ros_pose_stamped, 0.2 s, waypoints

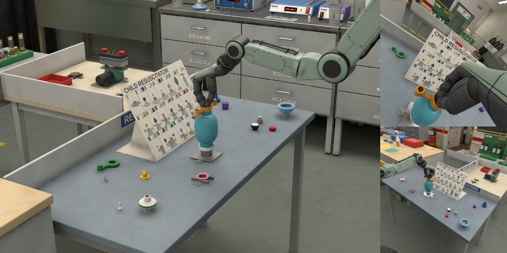R 744 143 218, 4 0 -100, 100 5 4, 0, tips 19 45 149, 29 61 148, 8 62 146, -13 48 80. Base. Camera -640 1669 994, 64 -66 -39, -73 -69 -2
pose: {position: {x: 0.7444, y: 0.1427, z: 0.2175}, orientation: {x: 0.691, y: 0.723, z: 0.014, w: 0.015}}
gripper: {position: 0.0000}
thumb: {thumb_x: 0.0191, thumb_y: 0.0454, thumb_z: 0.1485}
index: {index_x: 0.0293, index_y: 0.0609, index_z: 0.1476}
middle: {middle_x: 0.0078, middle_y: 0.0618, middle_z: 0.1463}
ring: {ring_x: -0.0133, ring_y: 0.0483, ring_z: 0.0800}
base: {forward: 0.0000, left: 0.0000, turn_left: 0.000}

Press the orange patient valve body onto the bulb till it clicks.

pose: {position: {x: 0.7386, y: 0.1421, z: 0.1936}, orientation: {x: 0.691, y: 0.723, z: 0.000, w: 0.000}}
gripper: {position: 0.0146}
thumb: {thumb_x: 0.0186, thumb_y: 0.0437, thumb_z: 0.1486}
index: {index_x: 0.0338, index_y: 0.0789, index_z: 0.1527}
middle: {middle_x: 0.0088, middle_y: 0.0783, middle_z: 0.1553}
ring: {ring_x: -0.0132, ring_y: 0.0483, ring_z: 0.0803}
base: {forward: 0.0002, left: 0.0000, turn_left: 0.000}
